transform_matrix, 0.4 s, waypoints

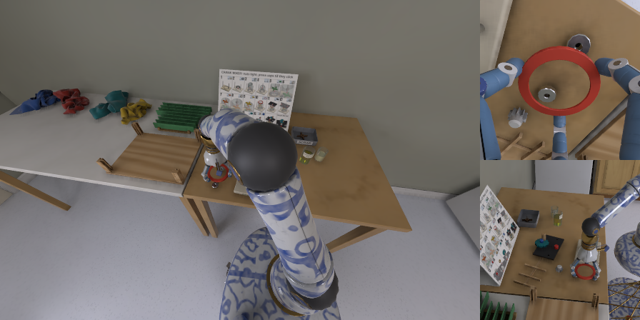R 409 301 47, 0 1 -100, 15 99 1, 89, tips 0 -53 146, 45 26 147, -46 26 147. Base. Camera 16 159 624, 63 7 -77, 11 -99 0
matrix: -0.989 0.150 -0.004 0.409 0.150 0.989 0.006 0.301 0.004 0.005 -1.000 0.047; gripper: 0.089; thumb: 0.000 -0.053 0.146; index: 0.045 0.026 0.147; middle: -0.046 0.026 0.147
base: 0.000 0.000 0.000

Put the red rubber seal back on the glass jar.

matrix: -0.934 0.356 -0.002 0.451 0.356 0.934 0.007 0.241 0.004 0.006 -1.000 0.121; gripper: 0.074; thumb: 0.000 -0.046 0.146; index: 0.034 0.020 0.146; middle: -0.034 0.019 0.146
